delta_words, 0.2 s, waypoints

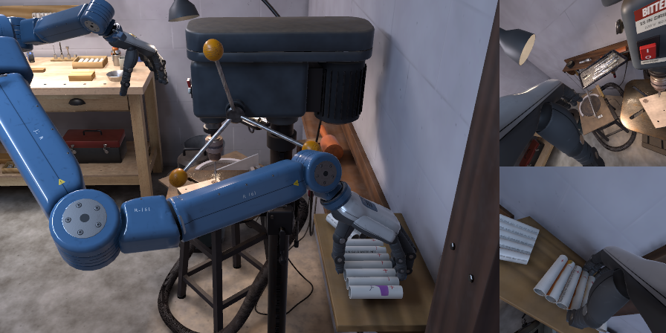R 254 733 885, 2 100 -5, 100 -2 2, 96, tips 21 9 176, 29 126 178, 6 128 178, -18 128 172, -39 124 155. L -361 593 1657, 0 100 0, -70 0 -71, 136, tips 21 16 175, 30 -149 177, 6 -149 178, -18 -150 173, -40 -147 146. Camera 934, 0 48 88, 100 1 0

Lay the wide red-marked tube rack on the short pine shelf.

R left 2 down 15 near 7 tipnear 1 close 15t500528498i500484500m500489499r500495500 L right 0 tipaway 0
